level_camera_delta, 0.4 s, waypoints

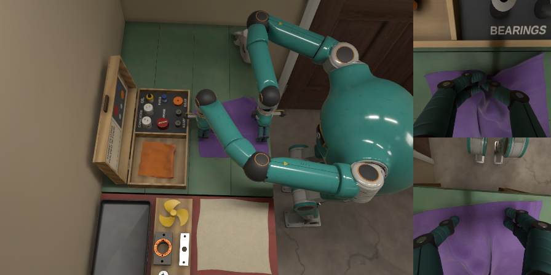R 261 1350 699, -1 100 -2, 11 -1 -99, 80, tips 0 -50 145, 12 48 146, -12 47 147. L 43 1352 682, 0 100 -2, 7 2 100, 0, tips 0 6 142, 12 -5 143, -12 -6 144. Base. Camera 2126, 4 90 44, 100 -4 0

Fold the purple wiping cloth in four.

R500488500499500499489t500509500i500494500m500494500 L500500500t500477485i500517490m500519490 B500500500
